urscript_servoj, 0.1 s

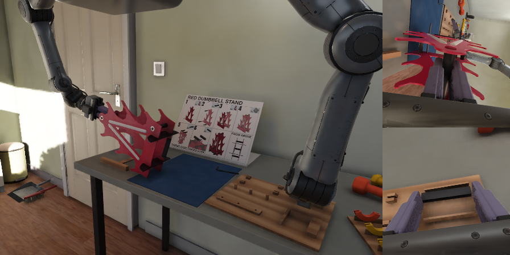R joints 19 47 -109 63 57 -22 -93, 377 -428 29, 86 -6 -50, -7 -100 1, 78. L joints 41 75 -119 88 25 57 -55, 242 335 193, 19 -94 -30, 0 -31 95, 14. Torso joints 651. Base. Camera -415 -477 400, 82 52 -24, 54 -84 4
servoj([0.3391, 0.8284, -1.9006, 1.0984, 0.9997, -0.3808, -1.6198]) # right
rq_move(44) # right
servoj([0.7072, 1.3170, -2.0805, 1.5323, 0.4420, 0.9929, -0.9532]) # left
rq_move(216) # left
set_torso([0.651])
set_base([0.000, 0.000, 0.0000])

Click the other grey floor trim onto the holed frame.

servoj([0.7154, 1.3256, -2.0834, 1.5414, 0.4342, 0.9946, -0.9564]) # left
rq_move(255) # left
